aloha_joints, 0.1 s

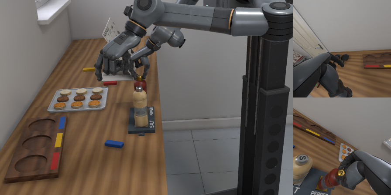R joints 20 38 -65 125 -4 -104 100, 427 -97 1036, 0 0 -100, 87 -50 0, 17, tips 17 30 123, 25 64 125, 6 63 124, -14 43 56. L joints 25 77 -25 117 51 -69 72, 601 337 1221, 7 -19 -98, -91 -42 1, 46, tips 17 -4 124, 27 -88 125, 6 -44 75, -13 -40 66. Torso joints 869. Base. Camera 751 1391 1610, -21 -89 -41, -97 25 -6
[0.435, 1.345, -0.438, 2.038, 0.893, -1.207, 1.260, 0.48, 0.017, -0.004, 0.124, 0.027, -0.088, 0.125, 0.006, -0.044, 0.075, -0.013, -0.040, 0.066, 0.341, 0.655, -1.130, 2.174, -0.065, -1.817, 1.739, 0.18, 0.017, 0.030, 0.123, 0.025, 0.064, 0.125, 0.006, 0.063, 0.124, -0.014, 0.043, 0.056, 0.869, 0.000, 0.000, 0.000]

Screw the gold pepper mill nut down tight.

[0.435, 1.346, -0.437, 2.039, 0.893, -1.208, 1.261, 0.48, 0.017, -0.003, 0.124, 0.027, -0.088, 0.125, 0.006, -0.044, 0.075, -0.013, -0.040, 0.067, 0.338, 0.692, -1.139, 2.199, -0.063, -1.767, 1.698, 0.19, 0.017, 0.029, 0.123, 0.025, 0.065, 0.125, 0.006, 0.064, 0.124, -0.013, 0.042, 0.057, 0.869, 0.000, 0.000, 0.000]
